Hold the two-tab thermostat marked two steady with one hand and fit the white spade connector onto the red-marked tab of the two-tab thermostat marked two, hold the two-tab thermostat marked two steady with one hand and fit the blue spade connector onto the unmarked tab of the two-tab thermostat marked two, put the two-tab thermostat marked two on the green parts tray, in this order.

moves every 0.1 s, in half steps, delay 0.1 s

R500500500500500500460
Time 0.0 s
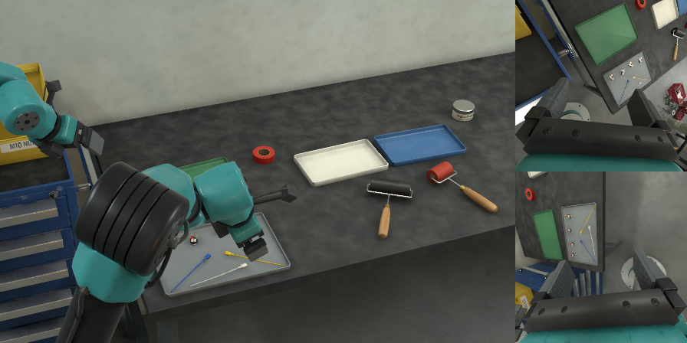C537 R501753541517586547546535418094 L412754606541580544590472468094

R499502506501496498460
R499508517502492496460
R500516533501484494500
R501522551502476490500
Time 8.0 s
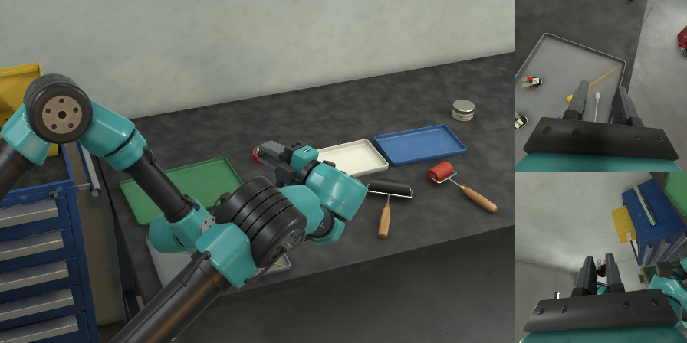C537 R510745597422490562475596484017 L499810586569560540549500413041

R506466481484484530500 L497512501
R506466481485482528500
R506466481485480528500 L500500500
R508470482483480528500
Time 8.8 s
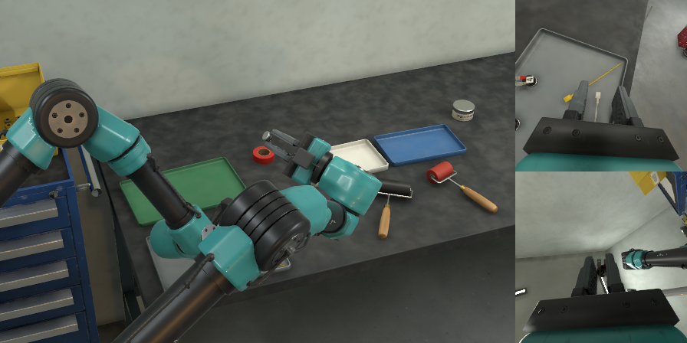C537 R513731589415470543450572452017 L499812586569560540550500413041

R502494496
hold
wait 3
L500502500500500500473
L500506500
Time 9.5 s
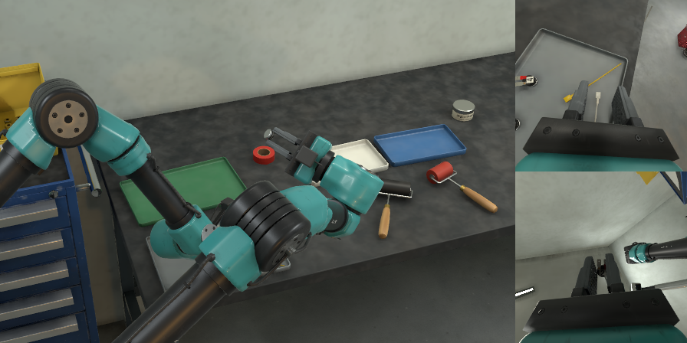C537 R513731588415469542450572451017 L499812586569560540550500413041

L501510503
L501510503
L502510501
L500510500500498500500
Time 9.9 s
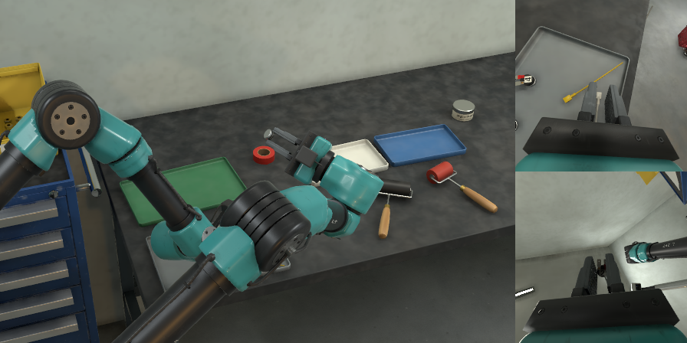C537 R513731588415469542450572451017 L499814587569560540550500413014

L500510500
L500510500
L502510501
L502510501
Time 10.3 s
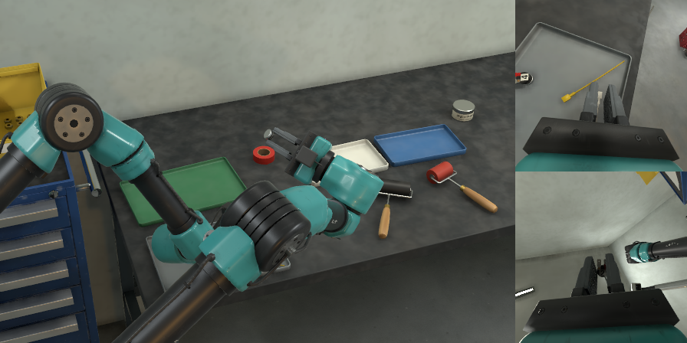C537 R513731589415469542450572451017 L499816587569560540550500414014

L500508500
L500506500
L500506500
L500506500
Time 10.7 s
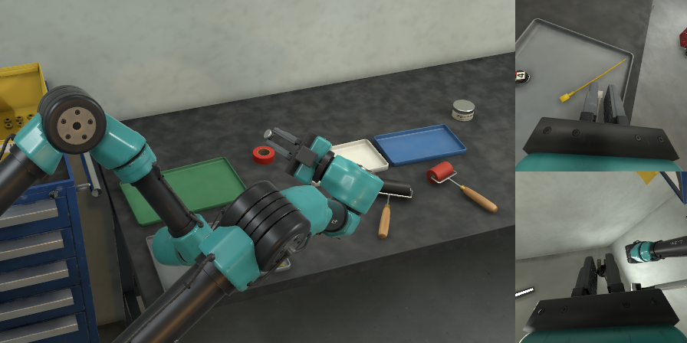C537 R513731588415469542450572451017 L499818587569560540550500414014

hold
L500500500
hold
L500500500
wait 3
L500500500500500500487
hold
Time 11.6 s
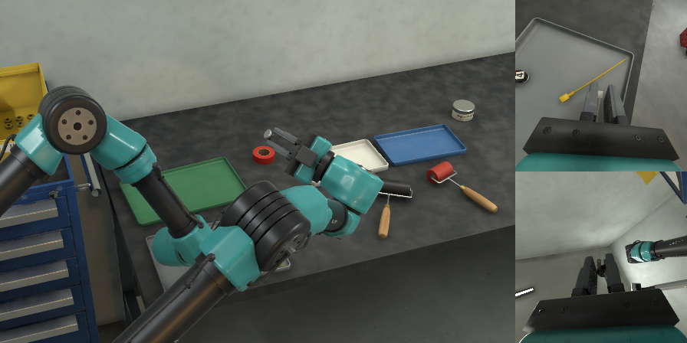C537 R513731588415469542450572451017 L499818587569560540550500414014

hold
hold
hold
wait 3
L500490500
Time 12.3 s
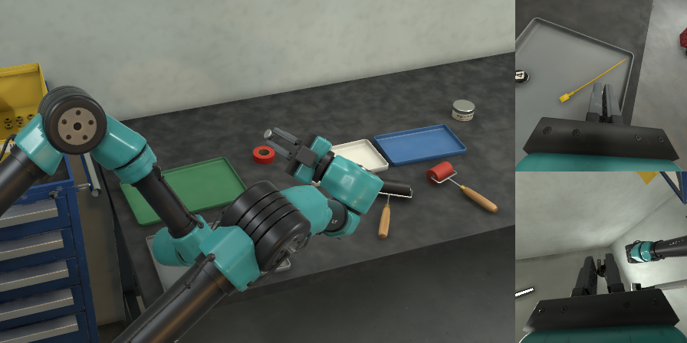C537 R513731588415469542450572451017 L499818587569560540550500414003

L500478500
L498462499
L499450502499502502500
L498442504500508504500
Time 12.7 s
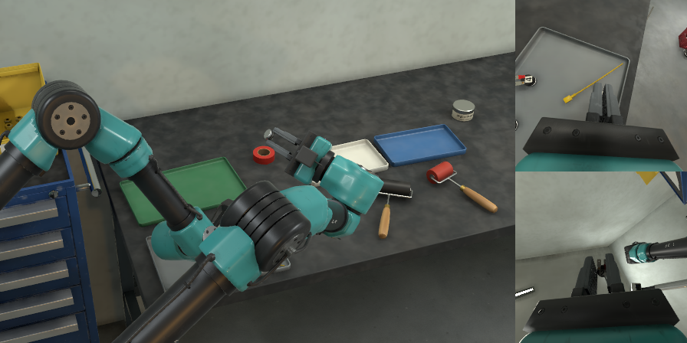C537 R513731588415469542450572451017 L499810587569560540550500413003

L498438505499514506500
L498438505499518506500
L499440508501520507500
L499442508502522505500
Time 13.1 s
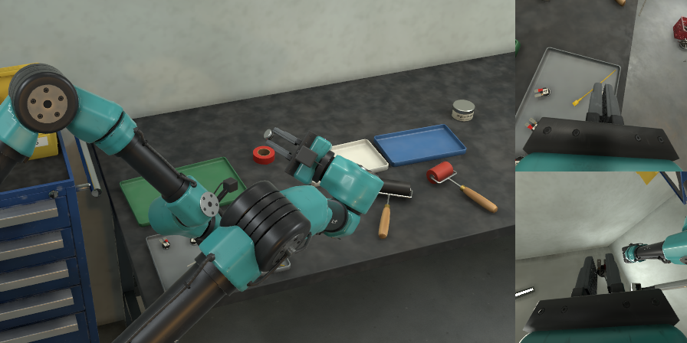C537 R513731588415469542450572451017 L499797588570564532539503408003

L499444508500524504500
L499448508501524503500
L496452509501524503500
L497460507502520501500
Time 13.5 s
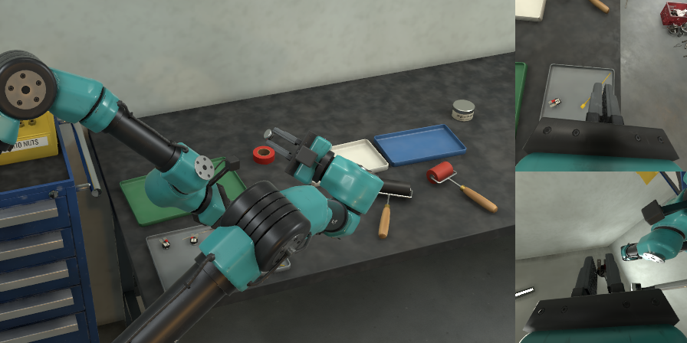C537 R513731588415469542450572451017 L498786590573565519522505402003

L500464504501516498500
L503466503502516496500
L499464506502518495500
L499458506501522494500
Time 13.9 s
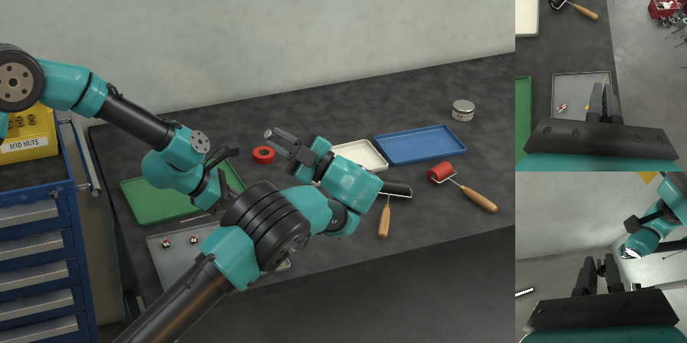C537 R513731589415469542450572451017 L498778591576563511509506401003

L498456505501524492500
L498460505503522493500
L499462506503522493500
L499462506504522491500
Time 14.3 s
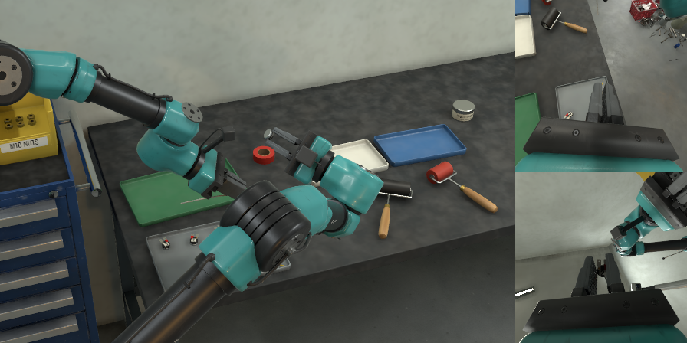C537 R513731589415469542450572451017 L498768592581559497490508401003

L499464506505520489500
L500466504505520489500
L498466504505520489500
L498468505506520487500
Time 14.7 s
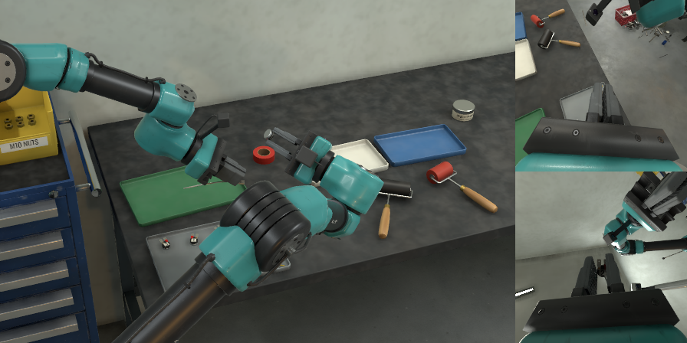C537 R513731589415469542450572451017 L498761593584553488478513403003

L498470505506520487500
L499470506506520487500
L498470504505518485500
L498472504505516485500
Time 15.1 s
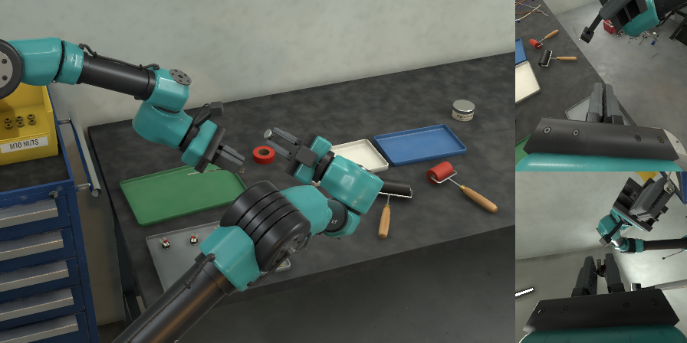C537 R513731588415469542450572451017 L497754594587543477465520408003

L498472504507518485500
L499472506507518485500
L499474506507516484500
L498476504507514484500
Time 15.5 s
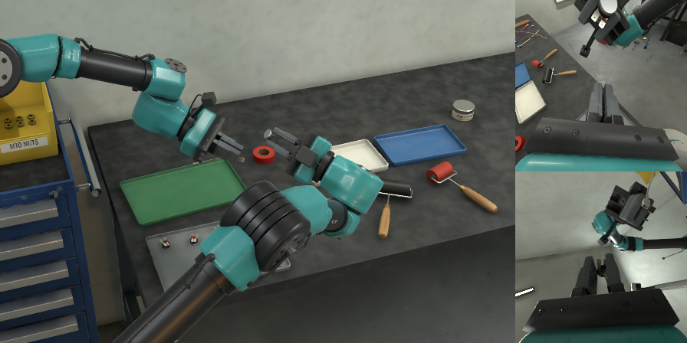C537 R513731588415469542450572451017 L497749595588536469458529414003

L498476504507514484500
L498476504507516484500
L498476505506514481500
L498478504506514481500
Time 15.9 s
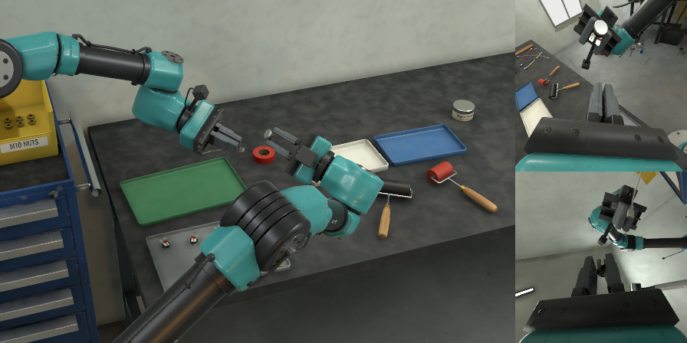C537 R513731589415469542450572451017 L496743596588525460453540421003

L498478504508514482500
L498478504508514482500
L496480505508512482500
L498480504506510481500
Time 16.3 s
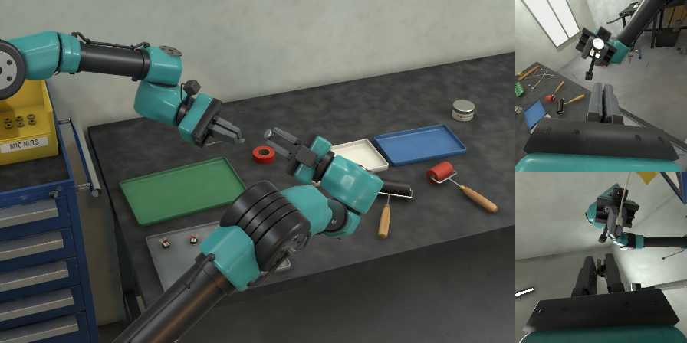C537 R513731588415469542450572451017 L496738597587515453452551429003

L498480504507510479500
L498482504509512480500
L499484502508510482500
L504484500506510483500
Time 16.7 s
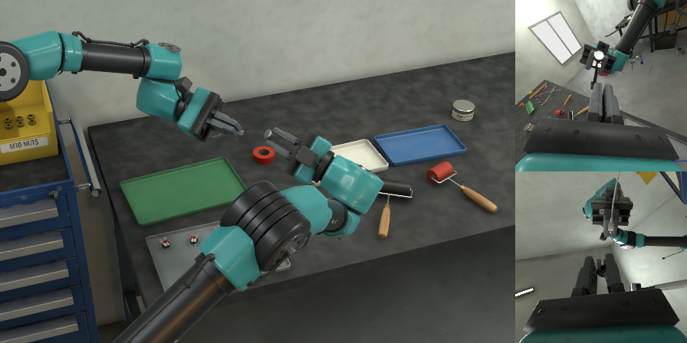C537 R513731588415469542450572451017 L496735598585507447455561435003

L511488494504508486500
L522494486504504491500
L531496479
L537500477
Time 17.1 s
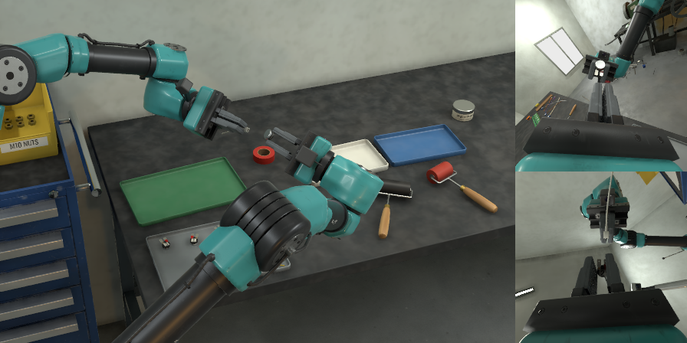C537 R513731588415469542450572451017 L500733595583502444457566438003

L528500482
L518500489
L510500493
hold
